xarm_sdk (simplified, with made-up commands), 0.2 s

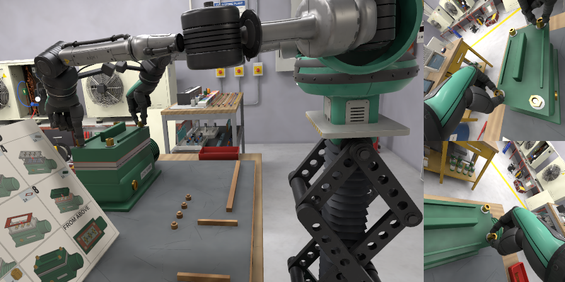R 580 -14 198, 1 0 -100, 81 -59 1, 1, tips 7 35 123, 17 59 125, 7 45 63, -10 43 56, -22 41 51. L 662 189 195, 0 -1 -100, -61 80 -1, 2, tips 22 -36 124, 16 -60 125, 7 -45 63, -11 -43 56, -22 -42 51. Base. Camera 213 852 374, 16 -95 -27, -99 -15 -6
right.set_servo_cartesian([579.9, -14.1, 198.5, 179.5, -0.1, 53.7])
right.set_gripper_position(11)
right.move_thumb(7.2, 35.4, 123.3)
right.move_index(16.9, 58.6, 125.2)
right.move_middle(6.8, 44.8, 63.0)
right.move_ring(-10.2, 42.5, 56.3)
right.move_little(-21.7, 41.4, 51.3)
left.set_servo_cartesian([661.9, 189.5, 195.1, -179.5, -0.7, -142.7])
left.set_gripper_position(18)
left.move_thumb(21.9, -35.6, 123.9)
left.move_index(15.5, -59.9, 125.3)
left.move_middle(6.6, -45.4, 63.0)
left.move_ring(-10.6, -43.4, 55.6)
left.move_little(-22.4, -42.2, 50.8)
base.move(0.0, 0.0, 0.0)

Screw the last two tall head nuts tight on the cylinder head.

right.set_servo_cartesian([578.1, -16.5, 200.1, 179.9, 0.3, 53.2])
right.set_gripper_position(0)
right.move_thumb(7.2, 34.4, 123.3)
right.move_index(17.4, 59.2, 125.2)
right.move_middle(6.8, 44.3, 63.3)
right.move_ring(-10.3, 42.8, 56.1)
right.move_little(-21.2, 41.2, 51.8)
left.set_servo_cartesian([660.2, 187.8, 196.6, -180.0, -0.4, -143.2])
left.set_gripper_position(0)
left.move_thumb(22.4, -35.1, 123.9)
left.move_index(15.6, -59.9, 125.4)
left.move_middle(6.5, -45.0, 63.2)
left.move_ring(-10.3, -42.8, 55.7)
left.move_little(-21.8, -41.8, 50.9)
base.move(0.2, 0.1, 0.0)
